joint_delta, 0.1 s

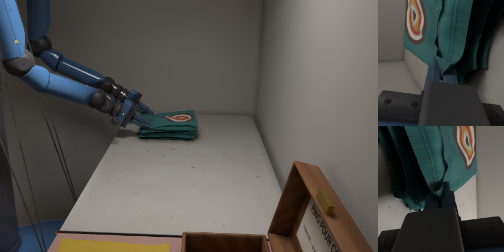R joints -42 3 62 -72 -27 1, 511 50 58, 84 20 -50, 51 2 86, 8. L joints 1 -12 78 51 -12 -140, 505 188 58, 85 -14 -51, -52 -2 -86, 8. Torso joints 833. Base. Camera 718 -1491 580, -2 95 -32, 100 3 2

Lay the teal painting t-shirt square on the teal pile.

R500500499504500497497 L500500500499500500497 B500500500
